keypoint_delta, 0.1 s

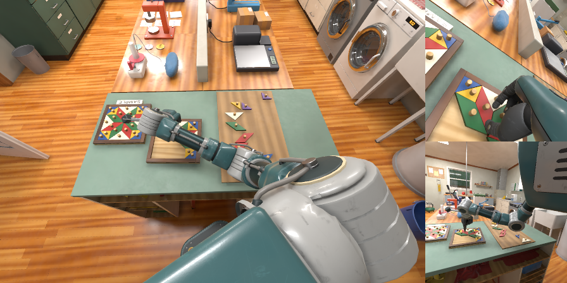R -186 630 423, 1 100 1, 13 -1 99, 11, tips 15 28 125, 15 66 126, 7 44 73, -10 41 65, -21 40 58. Base. Head -32 60. Camera 694, 0 87 49, 100 0 0

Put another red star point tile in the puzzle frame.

R548500498499499504502499494t500500500i500500499m500500501r500500501l500499501 B500500500
